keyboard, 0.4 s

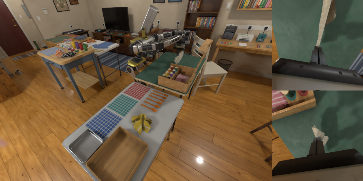R 456 562 1308, 0 100 0, -79 0 62, 2. L 561 564 1444, 0 100 0, -79 0 61, 2. Base. Camera 728, -4 63 77, 100 7 0

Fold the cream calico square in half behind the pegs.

R> d1 r11 s3 z3 L> d1 r12 s4 z2
